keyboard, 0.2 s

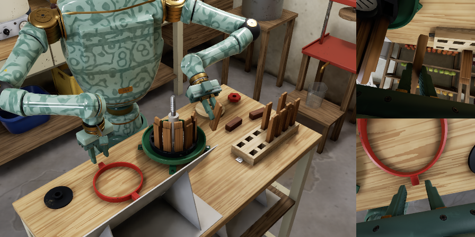R -268 863 903, 0 100 0, -73 0 -68, 38. L 122 781 1019, 37 52 -77, 90 0 43, 15. Base. Camera 921, 0 61 79, 100 1 0

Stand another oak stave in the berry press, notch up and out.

L> a28 f2 w5 k7 e6 l3 x15
